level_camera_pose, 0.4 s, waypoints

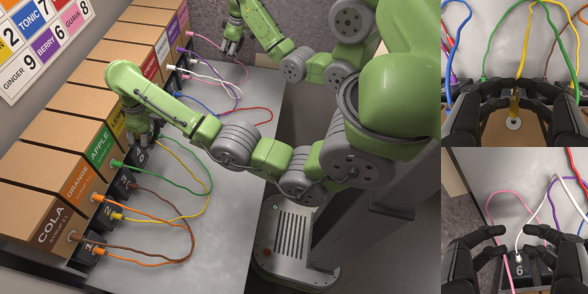R 14 719 955, -13 99 7, -45 0 -89, 24, tips 18 -20 131, 18 20 131, -18 20 131, -18 -20 131. L -250 681 496, -2 100 0, -25 0 -97, 0, tips 19 10 130, 18 -5 130, -18 -13 130, -18 13 129. Base. Camera 1721, -3 83 56, 100 4 0
R504680489487599507455500411024t500500500i500500500m500500500r500500500 L438670374498600500475500403000t500500500i500500500m500500500r500500500 B500500500

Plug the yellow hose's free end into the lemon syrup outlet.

R504680489487599507455500411025 L435670375498600501475500403000t500481485i500527476m500527480r500473480
